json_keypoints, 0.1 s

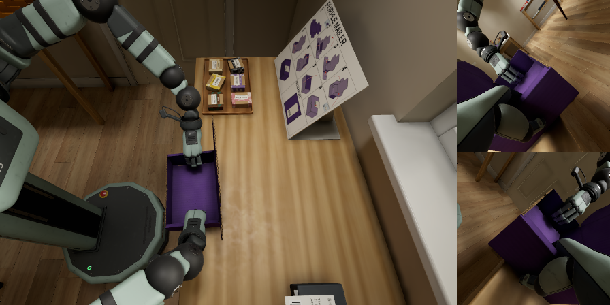R 510 -132 793, 2 3 -100, 6 100 3, 5, tips 11 28 104, 17 44 103, 4 47 103, -10 48 101. L 503 76 818, -1 -5 -100, -2 100 -5, 3, tips 13 -34 103, 18 -49 104, 4 -50 104, -10 -50 101. Base. Camera 599 -265 1476, 3 48 -88, 100 -7 0
{"right": {"points": [507.7, -135.8, 912.7, 509.3, -144.3, 792.4, 510.7, -119.7, 793.2], "thumb": [11.3, 27.9, 104.3], "index": [16.8, 43.8, 102.7], "middle": [3.5, 46.6, 102.7], "ring": [-10.2, 47.7, 100.9]}, "left": {"points": [504.6, 81.5, 937.9, 503.3, 87.5, 817.5, 503.7, 64.3, 818.6], "thumb": [12.8, -33.6, 102.6], "index": [17.6, -49.1, 104.5], "middle": [4.4, -49.6, 104.0], "ring": [-10.3, -50.5, 101.2]}, "base": [0.0, 0.0, 0.000]}

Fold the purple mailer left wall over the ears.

{"right": {"points": [506.1, -136.2, 904.9, 506.7, -144.5, 784.8, 507.9, -124.0, 785.1], "thumb": [15.5, 52.3, 93.5], "index": [16.6, 36.2, 100.2], "middle": [3.6, 45.8, 102.3], "ring": [-10.1, 46.9, 100.6]}, "left": {"points": [506.8, 81.8, 932.1, 505.3, 86.2, 811.8, 505.6, 66.3, 812.7], "thumb": [16.5, -63.7, 84.5], "index": [16.3, -27.3, 93.4], "middle": [4.3, -39.0, 98.9], "ring": [-10.0, -46.9, 100.4]}}
